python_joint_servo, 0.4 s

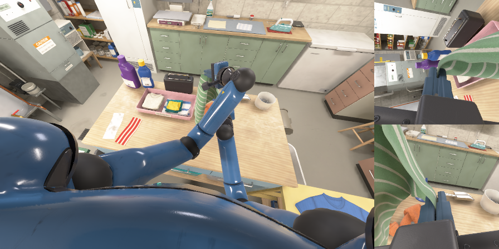R joints -21 0 117 -30 -42 7, 615 -94 308, 98 1 -19, 8 -93 35, 6. L joints -39 41 102 -62 -103 -54, 621 29 485, 72 53 -45, -37 -25 -89, 2. Torso joints 840. Base. Camera 98 14 851, 52 11 -85, 21 -98 0
right.servo_j([-0.362, -0.001, 2.035, -0.530, -0.735, 0.114])
right.gripper.move(0.006)
left.servo_j([-0.674, 0.718, 1.776, -1.083, -1.793, -0.949])
left.gripper.move(0.002)
torso.move(0.840)
base.move(0.000, 0.000, 0.000)

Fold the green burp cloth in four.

right.servo_j([-0.299, -0.008, 2.152, -0.294, -0.872, -0.304])
right.gripper.move(0.000)
left.servo_j([-0.611, 0.637, 1.960, -0.906, -1.789, -1.101])
left.gripper.move(0.000)
